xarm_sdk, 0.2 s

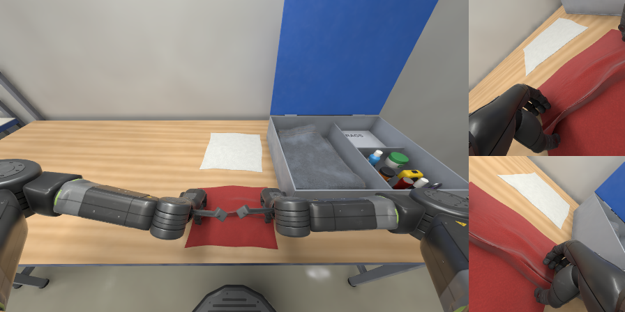R 387 -107 15, 2 0 -100, 100 -2 2, 45, tips 14 14 124, 21 75 126, 4 74 125, -13 75 122, -28 77 109. L 384 114 15, 3 -1 -100, -100 2 -3, 48, tips 14 -11 124, 21 -74 125, 4 -74 125, -13 -75 122, -27 -75 109. Base. Head 0 38. Camera 124 0 527, 73 0 -69, 0 -100 0
right.set_servo_cartesian([387.0, -107.0, 15.3, 178.7, -0.1, 89.1])
right.set_gripper_position(399)
right.move_thumb(14.3, 14.4, 124.1)
right.move_index(20.9, 75.0, 125.5)
right.move_middle(4.1, 74.0, 125.3)
right.move_ring(-12.7, 74.8, 121.9)
right.move_little(-27.9, 77.0, 109.4)
left.set_servo_cartesian([384.3, 114.4, 15.3, -178.4, -0.4, -91.2])
left.set_gripper_position(424)
left.move_thumb(14.5, -11.2, 124.2)
left.move_index(20.7, -74.4, 125.3)
left.move_middle(4.0, -73.7, 125.2)
left.move_ring(-12.8, -74.7, 122.1)
left.move_little(-27.0, -75.0, 109.2)
base.move(0.0, 0.0, 0.0)
head.move(0.1, 38.1)

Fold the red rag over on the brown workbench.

right.set_servo_cartesian([388.0, -108.0, 11.5, 178.3, 0.0, 89.0])
right.set_gripper_position(190)
right.move_thumb(16.8, 38.4, 119.1)
right.move_index(20.9, 61.4, 122.5)
right.move_middle(4.1, 66.9, 123.3)
right.move_ring(-12.7, 68.1, 121.9)
right.move_little(-27.9, 70.4, 109.4)
left.set_servo_cartesian([385.3, 114.9, 12.4, -177.9, -0.4, -91.2])
left.set_gripper_position(327)
left.move_thumb(16.0, -26.2, 122.2)
left.move_index(20.7, -67.4, 124.3)
left.move_middle(4.0, -69.1, 124.2)
left.move_ring(-12.7, -69.1, 122.1)
left.move_little(-27.0, -71.1, 109.2)
base.move(0.2, -0.3, 0.0)
head.move(0.2, 38.0)
